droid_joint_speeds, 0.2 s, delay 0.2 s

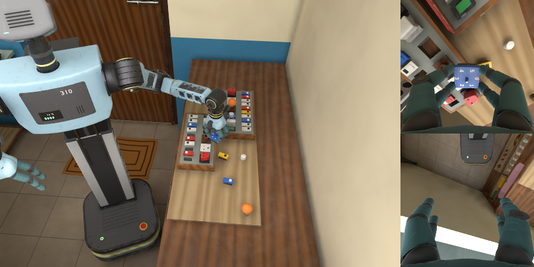R joints 126 44 -101 115 -60 92 159, 379 -130 427, 0 0 -100, 0 100 0, 112, tips 19 -66 131, 19 66 131, -19 66 131, -19 -66 131. L joints -44 17 62 118 -134 98 -7, 132 555 123, 2 4 -100, 86 51 4, 39, tips 18 27 130, 19 -28 131, -19 -28 131, -19 27 131. Torso joints 807. Base. Camera 926 226 1132, -62 20 -76, 30 95 0

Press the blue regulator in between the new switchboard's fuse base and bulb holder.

[0.00, -0.01, 0.00, 0.00, 0.00, 0.00, 0.00, 0.00, 0.000, 0.000, 0.000, 0.000, 0.000, 0.000, 0.000, 0.000, 0.000, 0.000, 0.000, 0.000, 0.08, -0.32, 0.06, -0.14, -0.23, -0.20, 0.28, 0.78, 0.000, 0.000, 0.000, 0.000, 0.000, 0.000, 0.000, 0.000, 0.000, 0.000, 0.000, 0.000, 0.002, 0.000, 0.000, 0.00]
